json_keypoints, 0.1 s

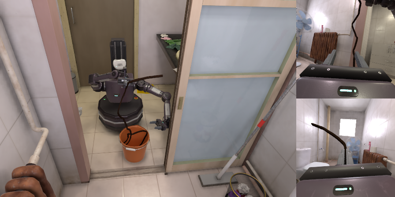R 705 60 912, 95 10 31, 5 -99 16, 4. L 633 276 460, 46 -78 42, -88 -47 8, 60. Camera 1818 22 1556, -82 13 -56, 13 99 4
{"right": {"points": [591.9, 47.6, 875.1, 704.8, 71.4, 910.4, 706.0, 47.9, 914.3]}, "left": {"points": [578.4, 369.6, 409.0, 597.8, 256.8, 462.9, 668.3, 294.2, 456.2]}}

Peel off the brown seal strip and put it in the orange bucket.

{"right": {"points": [592.8, 46.8, 875.3, 705.5, 68.8, 911.6, 706.5, 48.7, 915.0]}, "left": {"points": [577.9, 371.0, 409.4, 597.1, 258.2, 463.4, 667.7, 295.4, 456.6]}}
